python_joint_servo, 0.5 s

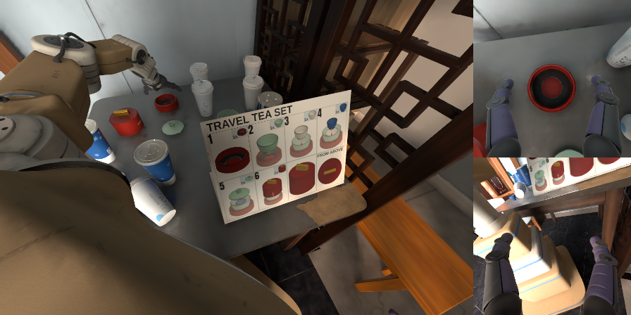R joints -19 55 -1 101 -64 37 120, 219 -240 779, 11 95 -28, 89 -22 -40, 126, tips 0 -74 146, 0 74 147. L joints 91 68 -110 47 -40 -8 -147, 463 783 840, 42 49 -77, 76 -65 0, 126, tips 0 74 146, 0 -74 147. Torso joints 425. Base. Camera 86 48 1287, 49 39 -78, 62 -78 0
right.servo_j([-0.326, 0.959, -0.024, 1.766, -1.123, 0.647, 2.086])
right.gripper.move(0.126)
right.move_thumb(0.000, -0.074, 0.146)
right.move_index(0.000, 0.074, 0.147)
left.servo_j([1.592, 1.184, -1.915, 0.814, -0.697, -0.134, -2.574])
left.gripper.move(0.126)
left.move_thumb(0.000, 0.074, 0.146)
left.move_index(0.000, -0.074, 0.147)
torso.move(0.425)
base.move(0.000, 0.000, 0.000)

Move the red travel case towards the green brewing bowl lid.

left.servo_j([1.512, 1.161, -1.916, 0.782, -0.632, -0.112, -2.544])
left.gripper.move(0.117)
left.move_thumb(0.000, 0.069, 0.148)
left.move_index(0.000, -0.065, 0.150)
